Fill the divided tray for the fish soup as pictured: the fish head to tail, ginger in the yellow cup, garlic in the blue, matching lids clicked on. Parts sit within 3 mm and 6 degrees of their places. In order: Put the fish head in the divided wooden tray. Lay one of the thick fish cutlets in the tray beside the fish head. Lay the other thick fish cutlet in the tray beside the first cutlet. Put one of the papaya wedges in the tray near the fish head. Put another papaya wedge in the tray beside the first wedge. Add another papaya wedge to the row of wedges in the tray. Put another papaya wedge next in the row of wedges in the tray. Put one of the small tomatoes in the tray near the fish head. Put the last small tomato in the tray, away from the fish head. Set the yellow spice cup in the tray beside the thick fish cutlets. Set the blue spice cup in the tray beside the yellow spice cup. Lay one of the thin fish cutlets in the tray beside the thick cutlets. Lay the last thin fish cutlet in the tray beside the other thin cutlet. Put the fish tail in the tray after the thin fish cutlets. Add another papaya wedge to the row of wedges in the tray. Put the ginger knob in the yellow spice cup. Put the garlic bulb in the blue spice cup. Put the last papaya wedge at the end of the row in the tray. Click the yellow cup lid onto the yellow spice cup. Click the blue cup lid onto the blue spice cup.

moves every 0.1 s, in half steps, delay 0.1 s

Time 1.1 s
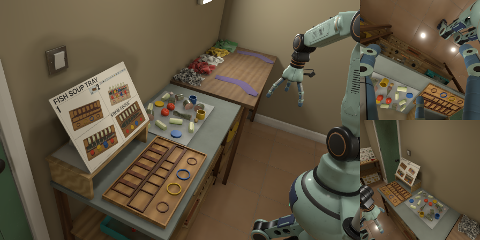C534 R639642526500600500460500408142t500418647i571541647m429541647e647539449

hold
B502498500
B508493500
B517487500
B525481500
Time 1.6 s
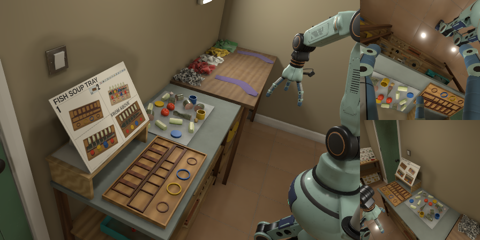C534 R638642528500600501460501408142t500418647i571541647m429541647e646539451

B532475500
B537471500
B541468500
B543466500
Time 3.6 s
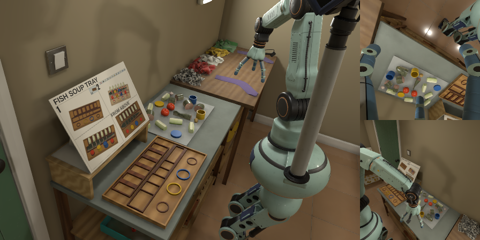C534 R610642580500600500460500408142t500418647i571541647m429541647e618539504

R469500514500518500500t500512500i490494500m510494500
R447500524500534500500t500511500i490495500m510495500
R430500531500548500500t500508499i491495499m509495499
R424502532500558500500t500506500i491495500m509495500
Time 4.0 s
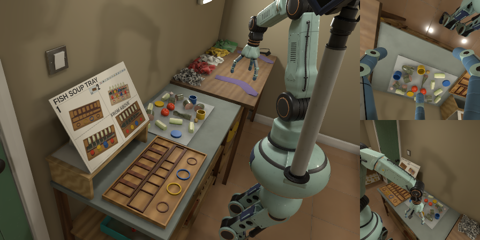C534 R601642584500600500443500418124t500430647i560535647m440535647e616540506

R426500530500564500500t500505500i491494500m509494500
R431500529502566501500t500506500i490494500m510494500
R433500528501568502500t500507500i490494500m510494500
R438502525499566502500t500508500i490495500m510495500
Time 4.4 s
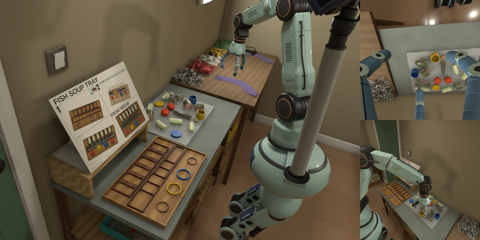C534 R585642591501600500411501454102t500437647i549528647m451528647e610544514

R443504525499566502500t500508500i490494500m510494500
R444510525502568501500t500508500i491495500m509495500
R447518524502566501500t500508500i496497500m504497500
R450528521499566502500t500509500i497498500m503498500
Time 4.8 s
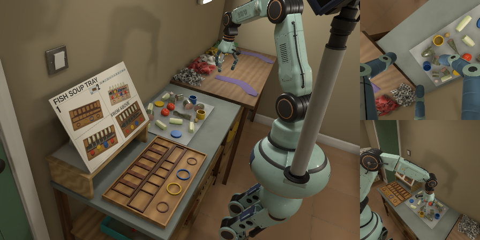C534 R573643596501600500400501503078t500447647i538522647m462522647e605549521

R455534518499566502500t500510500
R462540516502566501500t500505499i490495498m510495498
R467546513502566501500t500504500i499500500m501500500
R471550512500566500500t500507499i492495498m508496498
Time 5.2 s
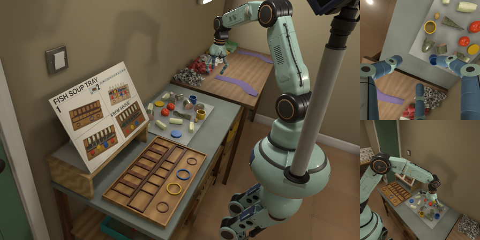C534 R563651600501600500414500551064t500457646i533519646m467519646e599555528

R476554512500568500500t500502501i504502501m496502501
R480558511502568501500
R483560508502566501500
R484564506502566501500t500499500m498501500
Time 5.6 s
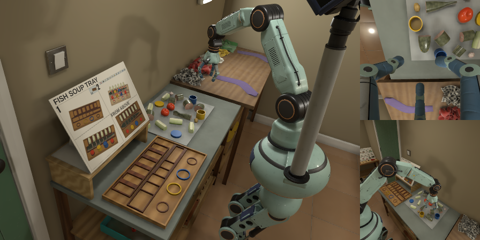C534 R558664602501600500450501587065t500459647i535520647m465520647e594561533

R486568504501566502500
R491572503499566502500
R493576504500566500500
R493578502502562501500
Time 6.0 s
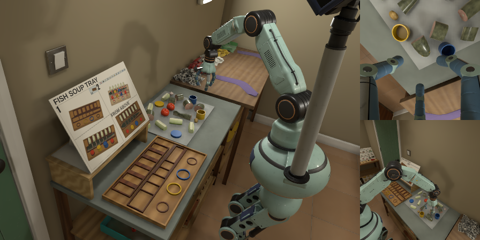C534 R555679603500600499498501600067t500459647i536521647m464521647e590568539

R496576501502554501500
R500564500500540500500
R500548500500528500500
R500526500502514501500
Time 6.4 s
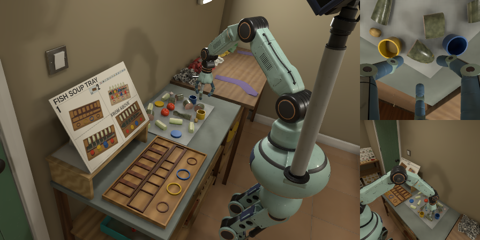C534 R555694604500600499534500594067t500459647i536521647m464521647e587577544

hold
hold
hold
R498508499500502500500
R498520499500504500500
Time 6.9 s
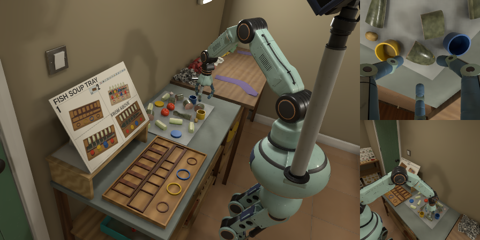C534 R555696604500600500538500593067t500459647i536521647m464521647e586578545

R498538499500504500500
R498554499
R500560500500502500500
R501556498
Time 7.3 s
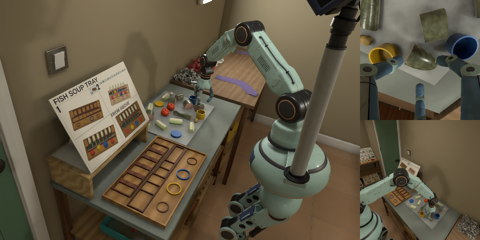C534 R554704604500600500540500592067t500459647i536521647m464521647e585583547

R501544498
R500528500
hold
R500504500
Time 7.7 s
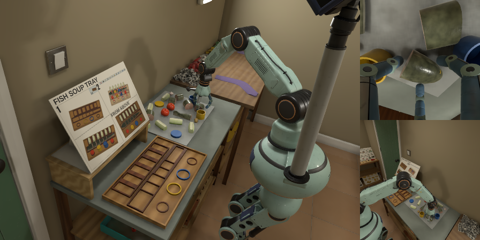C534 R554714604500600500541500591067t500459647i536521647m464521647e583589550

hold
hold
Rt500507500i494497500m505497500
Rt500502500i498499500m502499500
Rt500506499i493496499m507496499
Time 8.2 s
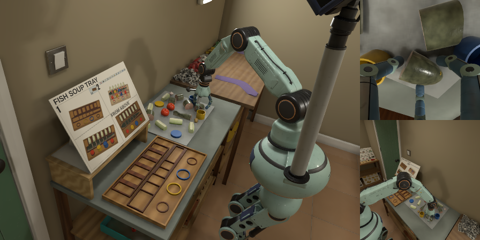C534 R554714604500600500540500591062t500461647i534520647m466520647e583590550

Rt500506500i495497500m504498500
Rm504498500
Rt500499500i496498500m504498500
Rt500503499i496498499
Rt500507497i491495496m509495497
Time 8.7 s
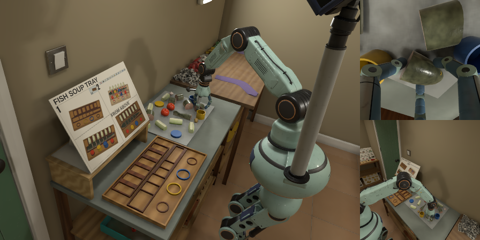C534 R554714604500600500540500591053t500465647i529517647m470517647e583589550

Rt500513496i486492494m513492495
Ri486492495m514492495
hold
hold
R500480500i488492496
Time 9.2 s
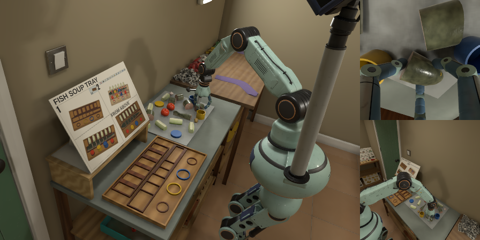C534 R554714604500600500540500591049t500467646i528516646m472517646e583590550

R499458498
R496432486500494500500
R488418469500486500500
R474434434500476500500
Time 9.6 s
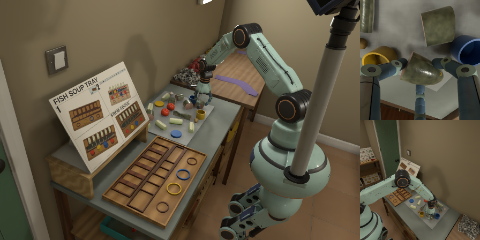C534 R554706602500600500539500592049t500467646i528516646m472517646e584583547

R461462401500464500500
R455482384500456500500
R454492380498452499500
R454498380498446499500
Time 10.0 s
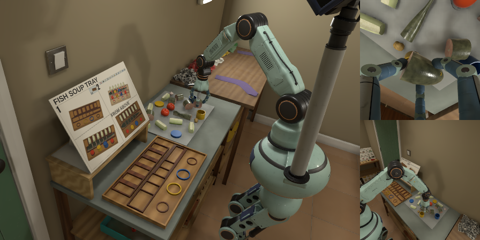C534 R546696583500600501515499599049t500467646i528516646m472517646e582571534

R454498380498442499500m512492496
R454498380498440499500
R454500382498436499500
R454500382498432499500
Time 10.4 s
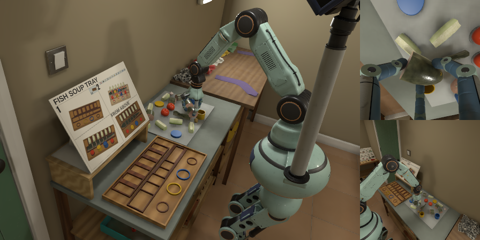C534 R536696557500600501472499596049t500467646i528516646m472517646e576565521

R454500382498432501500
R455498384498432501500
R457498385498432499500
R456500387498432499500
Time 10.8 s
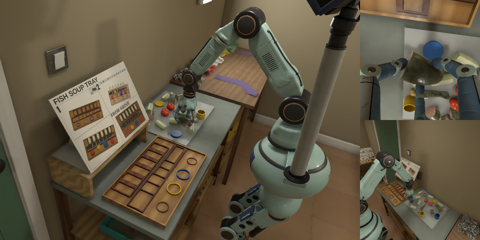C534 R527696534500600501433499574049t500467646i528516646m472516646e571562508

R456500389498432499500
R456500389498432501500m512491496
R456500389498432501500
R455500384498430499500
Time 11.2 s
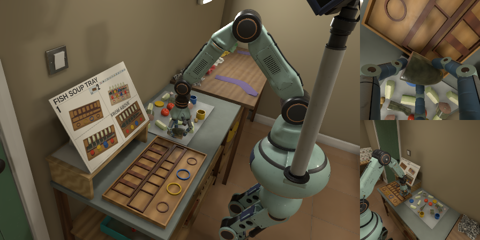C534 R517696506500600501403500524049t500467646i528516646m472516646e566563496

R455500384498432499500
R456500382498434501500
R454498380498434501500
R454500382500436500500
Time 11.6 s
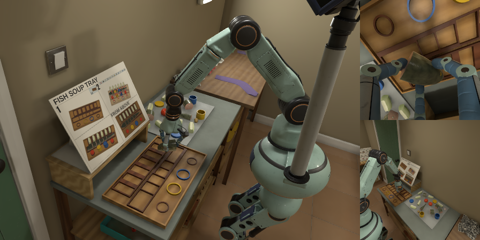C534 R507696480500600500404500473049t500467646i528516646m472516646e561566483

R452500381500438500500
R454502380498442501500
R454504380498448501500
R455512384498452501500
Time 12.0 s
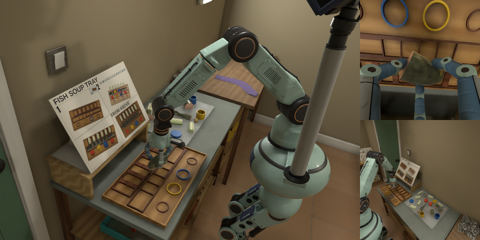C534 R497696454500600500427501432049t500467646i528516646m472516646e557572470

R457526391498458499500
R467546415500466500500
R479560446499474502500
R489554474498486501500
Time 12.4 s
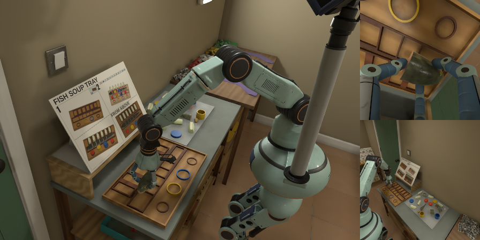C534 R488702431501600501453501412049t500467646i528516646m472516646e551586456

R496540493
R499518502
hold
hold
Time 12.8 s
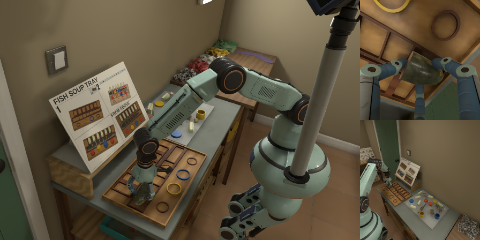C534 R487711427501600500458500409049t500467646i528516646m472516646e548593454

R500500500
R499504498499502502500
R497506495
R495506494501502502500
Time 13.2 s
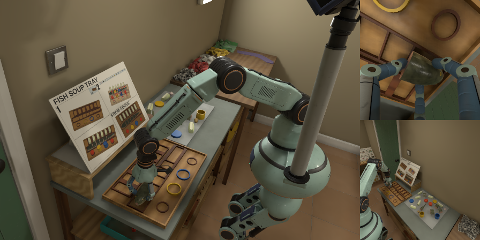C534 R487711427500600500458500409049t500467646i528516646m472516646e548593454

R497508497
R500510500
R500510500
R500510500i489491496m512491495
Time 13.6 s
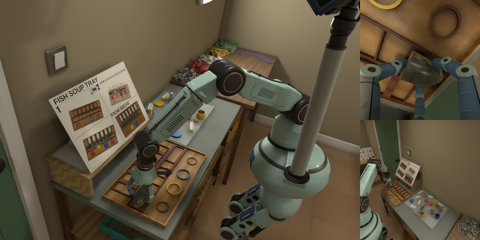C534 R486713426499600500457500410049t500467646i528516646m472516646e547594453

R500506500
hold
hold
R500502500t500506499i493495498m507495498
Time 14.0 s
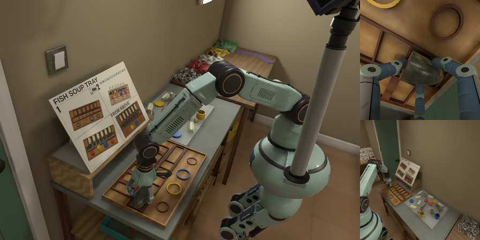C534 R486714426499600500457500410049t500467646i528515646m472516646e547595453

Rt500501500i499499500m501499500
Rt500498500i501501500m498501500
Rt500496500i503502500m497502500
Rt500496500i503502500m497502500
hold
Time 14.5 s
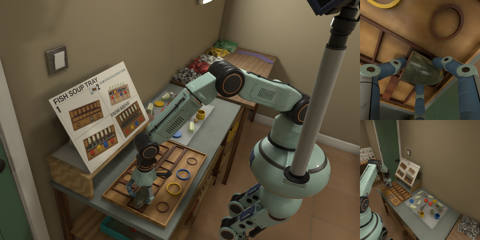C534 R486714426499600500457500410054t500464646i530516646m470517646e547596453

Rt500499500i503502500m498501500
Rm498501500
Rt500499500m498501500
Ri501501500
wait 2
R500482500t500496500i503502500m497502500
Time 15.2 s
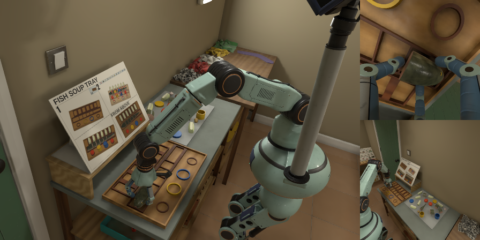C534 R486715426499600500457500410062t500461646i534519646m466519646e547596453

R501462502500502500500t500494500i505503500m495503500
R509436511500508500500i505503500
R521424527500518500500
R544436557500534500500
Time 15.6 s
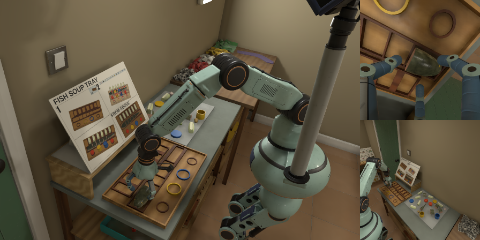C534 R487707427499600500454500411071t500456646i537521646m463521646e549589454

R563462583500550500500
R568484595501560498500
R563494598501566498500
R551500596501566498500
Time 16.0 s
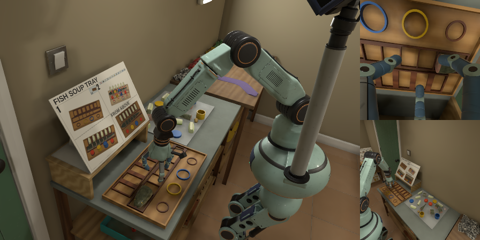C534 R500697446498600500423499437073t500455646i539522646m462522646e557573464

R540500591501566498500
R531500591501568498500
R523500590500566500500
R516500594500566500500
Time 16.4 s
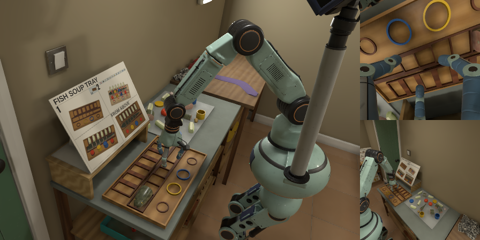C534 R508697466499600500402499482073t500455646i539522646m462522646e561566475

R509500595501566498500
R508500592502566499500
R509500590502566501500
R510500593500568500500
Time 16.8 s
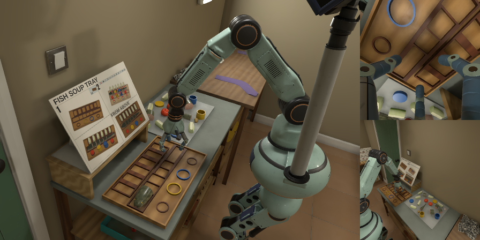C534 R511697487499600501405499533073t500455646i539522646m462522646e562565485

R507500594500566500500
R499500600502564501500
R488500605502564501500
R473500611501560498500
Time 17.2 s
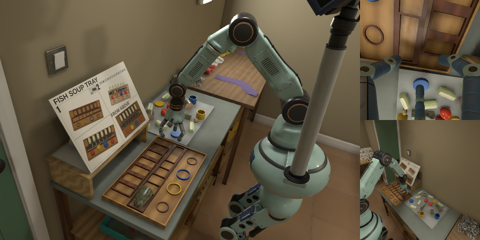C534 R511697508499600501433499574073t500455646i539522646m462522646e564565496

R458502613501554498500
R447502614502550501500
R441502614502544501500
R429506621502540501500
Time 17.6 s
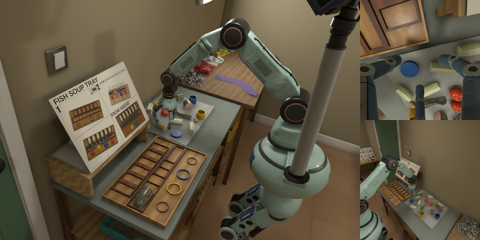C534 R502697533501600500468500595073t500455646i539522646m462522646e560574508

R417510625502538501500
R416514613501530502500
R426518595501522502500
R450522564502516501500
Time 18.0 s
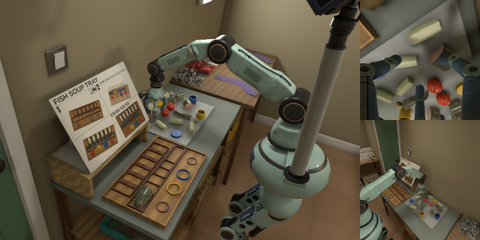C534 R485699559501600500494500600073t500455646i539522646m462522646e553594520

R473522534502510501500
R488512511
hold
hold
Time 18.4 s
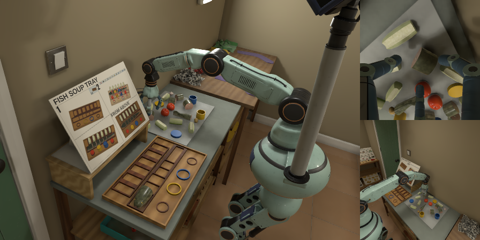C534 R480703566501600500500500600073t500455646i539522646m462522646e550611525

hold
hold
R498502499
hold
R498500499
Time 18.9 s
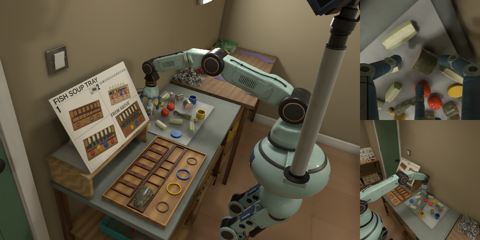C534 R480703565501600501500499600073t500455646i539522646m462522646e550611525

hold
R500500500
hold
R500508500
R499522502
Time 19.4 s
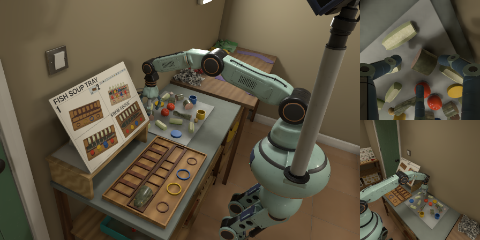C534 R479703565501600501500499600073t500455646i539522646m462522646e550611525

R499534502500498500500
R499542502
R500538500
R500530500
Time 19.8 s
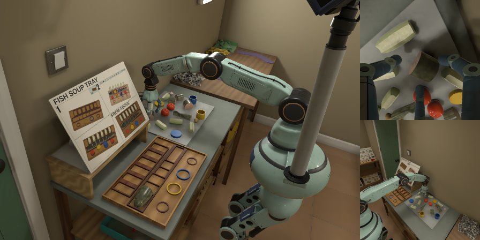C534 R479709566501600501499500600073t500455646i539522646m462522646e549616525

R500518500
hold
hold
hold
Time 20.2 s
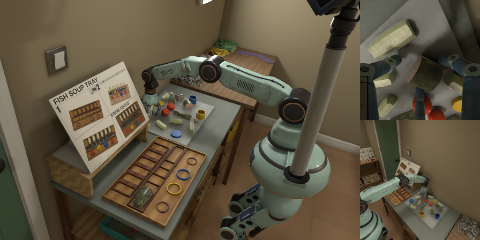C534 R479714566501600501499499600073t500455646i539522646m462522646e549619526

hold
Rt500506500i495497500m505497500
Rt500512500i490494500m510494500
Rt500512500i490494500m510494500
Rt500512500i490494500m507496500
Rt500512500i501501500m498502500
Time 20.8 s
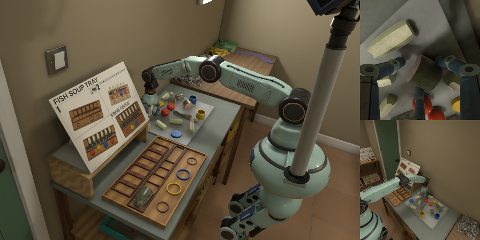C534 R479714566501600501499499600058t500465647i533518647m467518647e549619526

Rt500512500
Rt500512500
Rt500512500
Rt500501499i493497499m506497499
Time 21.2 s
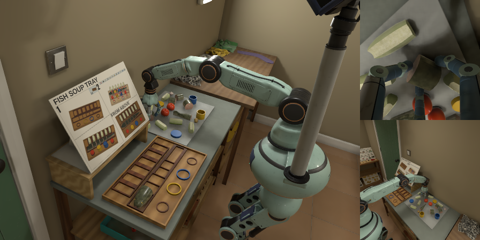C534 R479714566501600501499499600051t500479647i534519647m465519647e549619526

Rt500502497i488494497m512494497
Rt500505496i483491496m517491496
hold
Rt500506498
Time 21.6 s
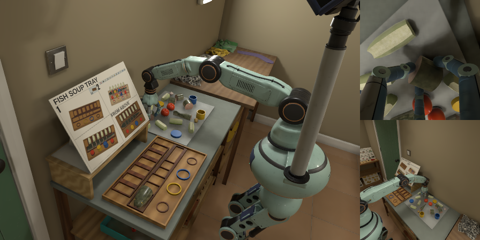C534 R479714566501600501499499600044t500483645i532516646m467517646e549619526

hold
Ri486495496
Rm514495497
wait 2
R502498501
hold
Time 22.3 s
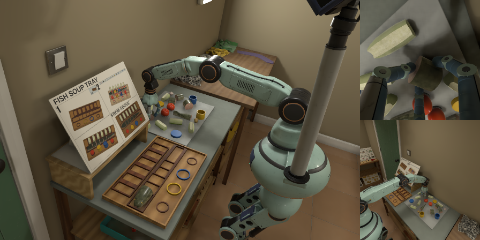C534 R479714566501600501499499600042t500483645i531515647m468516647e549619526

hold
R500500500
hold
R500490500
R500472500
R506448493500496500500
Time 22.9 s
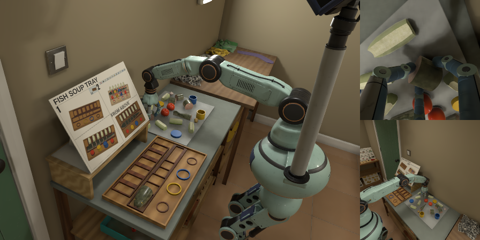C534 R480713566501600501499499600042t500483645i531515647m468516647e549618526

R516422480500490500500
R535420454500482500500
R557442421500472500500
R570464398500466500500
